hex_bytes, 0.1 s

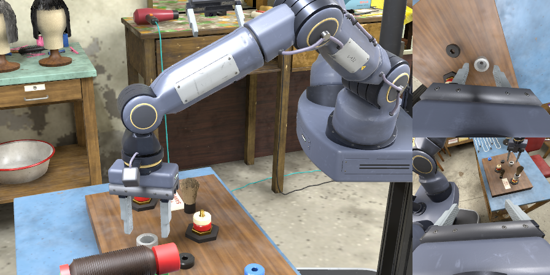R 31 255 1312, 19 63 -75, -98 4 -22, 110. L -107 505 795, 0 100 0, -98 0 18, 57. Base. Camera 587, 0 39 92, 100 0 0

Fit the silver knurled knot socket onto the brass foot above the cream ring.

8008008008008008000007FE80D8808008008007C5800800800
